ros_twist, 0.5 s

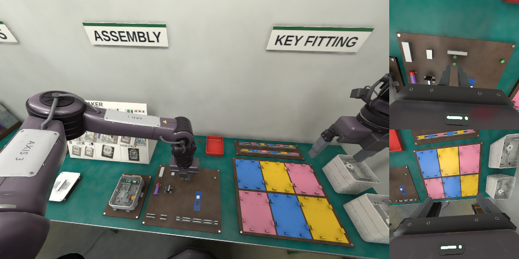R 412 -357 305, 0 0 -100, 0 -100 0, 110. L 436 80 39, 0 -1 -100, 1 -100 1, 18. Base. Camera 136 7 646, 70 8 -71, 11 -99 0

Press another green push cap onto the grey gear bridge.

right_twist: {linear: {x: 0.000, y: 0.000, z: 0.000}, angular: {x: 0.00, y: 0.00, z: 0.00}}
right_gripper: {position: 0.110}
left_twist: {linear: {x: 0.000, y: -0.001, z: -0.041}, angular: {x: 0.00, y: 0.00, z: 0.00}}
left_gripper: {position: 0.018}
cmd_vel: {linear: {x: 0.000, y: 0.000}, angular: {z: 0.000}}
